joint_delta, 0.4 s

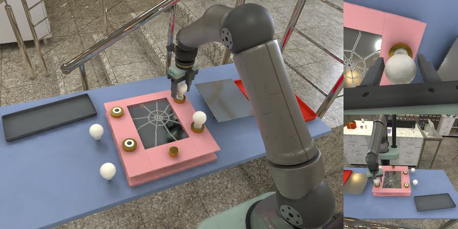R joints -17 39 -22 92 17 52 153, 600 14 970, 0 0 -100, 28 -96 0, 60. Torso joints 560. Base. Camera -72 414 1626, 62 -34 -71, -41 -91 8

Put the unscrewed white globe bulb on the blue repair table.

R483505477499517504630483 B500500500
